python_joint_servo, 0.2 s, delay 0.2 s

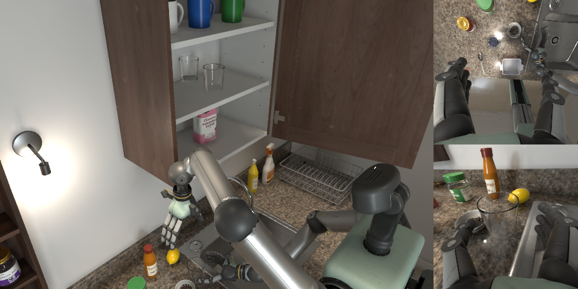R joints 53 17 -110 82 46 -36 150, 647 76 66, 88 42 -20, 43 -90 0, 109, tips 0 -64 145, 23 63 147, 0 63 147, -23 63 147. L joints 143 18 -138 76 -81 53 -140, 583 236 448, 0 0 -100, 0 -100 0, 126, tips 0 76 145, 23 -74 147, 0 -74 147, -23 -74 147. Torso joints 871. Camera -56 783 1258, 58 -64 -49, -74 -67 1
right.servo_j([0.929, 0.305, -1.924, 1.435, 0.796, -0.628, 2.620])
right.gripper.move(0.109)
right.move_thumb(0.000, -0.064, 0.145)
right.move_index(0.023, 0.063, 0.147)
right.move_middle(0.000, 0.063, 0.147)
right.move_ring(-0.023, 0.063, 0.147)
left.servo_j([2.495, 0.322, -2.410, 1.334, -1.410, 0.930, -2.437])
left.gripper.move(0.126)
left.move_thumb(0.000, 0.076, 0.145)
left.move_index(0.023, -0.074, 0.147)
left.move_middle(0.000, -0.074, 0.147)
left.move_ring(-0.023, -0.074, 0.147)
torso.move(0.871)

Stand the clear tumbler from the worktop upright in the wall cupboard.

right.servo_j([0.868, 0.249, -1.785, 1.293, 0.652, -0.480, 2.624])
right.gripper.move(0.099)
right.move_thumb(0.000, -0.061, 0.145)
right.move_index(0.023, 0.055, 0.147)
right.move_middle(0.000, 0.055, 0.147)
right.move_ring(-0.023, 0.055, 0.147)
left.servo_j([2.495, 0.323, -2.408, 1.336, -1.409, 0.928, -2.434])
